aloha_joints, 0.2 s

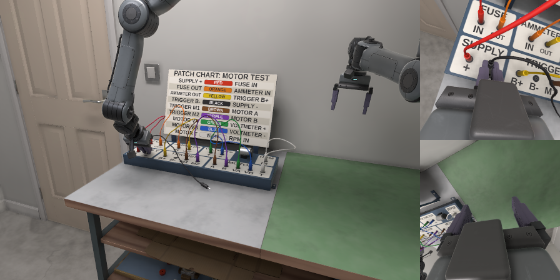R joints -2 4 -31 108 13 -103 18, 369 -78 1122, 0 2 -100, 1 -100 -2, 94. L joints -36 51 -60 50 53 5 96, 21 607 927, 63 21 -75, 31 -95 0, 11. Torso joints 770. Base. Camera -732 -156 1353, 80 49 -34, 52 -85 1
[-0.621, 0.883, -1.046, 0.877, 0.919, 0.093, 1.675, 0.12, -0.037, 0.063, -0.534, 1.879, 0.220, -1.806, 0.309, 1.00, 0.770, 0.000, 0.000, 0.000]

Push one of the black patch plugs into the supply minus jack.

[-0.621, 0.883, -1.046, 0.876, 0.919, 0.093, 1.675, 0.28, -0.037, 0.062, -0.534, 1.878, 0.220, -1.805, 0.309, 1.00, 0.770, 0.000, 0.000, 0.000]
